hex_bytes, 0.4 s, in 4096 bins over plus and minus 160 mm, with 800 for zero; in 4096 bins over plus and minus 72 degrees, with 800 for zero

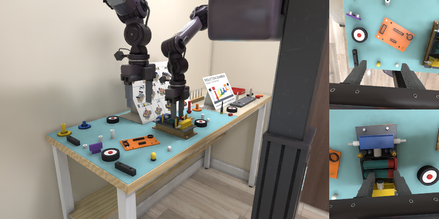R 57 291 870, 2 100 2, 64 -3 77, 39. L -81 182 688, 0 100 0, 65 0 76, 73. Base. Camera 364, 0 29 96, 100 -1 0

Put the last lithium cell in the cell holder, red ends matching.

8017F2800800800800A7B8007F0804800800800564801806802
